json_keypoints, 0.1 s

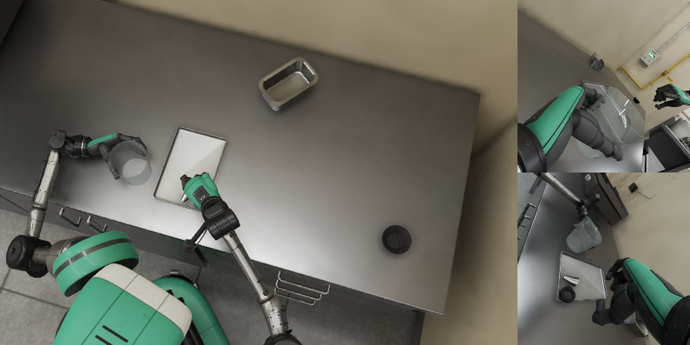R 381 269 143, 22 27 -94, -27 94 21, 26, tips 16 18 106, 16 75 107, 6 43 74, -10 40 66, -22 39 60. L 249 479 59, 34 -94 -11, -94 -34 -1, 92, tips 16 16 122, 20 -92 126, 4 -90 126, -12 -88 122, -28 -87 110. Camera 324 -159 1481, 16 28 -95, 87 -48 0
{"right": {"points": [355.2, 236.8, 255.5, 387.5, 247.3, 138.1, 374.8, 290.6, 147.6], "thumb": [16.3, 18.2, 106.3], "index": [16.3, 75.2, 107.4], "middle": [6.2, 43.4, 74.5], "ring": [-9.9, 40.4, 66.0], "little": [-21.6, 38.9, 59.7]}, "left": {"points": [209.1, 591.7, 72.3, 196.7, 460.6, 58.3, 302.1, 498.3, 59.2], "thumb": [15.6, 16.3, 121.6], "index": [20.4, -91.8, 126.0], "middle": [3.6, -89.6, 126.3], "ring": [-12.3, -87.8, 122.4], "little": [-27.8, -86.9, 109.5]}}

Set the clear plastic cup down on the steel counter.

{"right": {"points": [335.4, 268.5, 236.2, 378.7, 271.6, 121.9, 362.1, 315.0, 126.3], "thumb": [16.1, 17.6, 106.3], "index": [16.1, 75.4, 107.4], "middle": [6.2, 43.5, 74.2], "ring": [-9.7, 40.4, 66.3], "little": [-21.4, 39.0, 59.7]}, "left": {"points": [209.0, 591.2, 72.0, 195.8, 460.0, 57.6, 302.4, 498.0, 58.5], "thumb": [15.7, 17.2, 120.6], "index": [20.4, -93.5, 126.1], "middle": [3.6, -91.2, 126.4], "ring": [-11.7, -89.4, 122.4], "little": [-27.8, -88.4, 109.5]}}
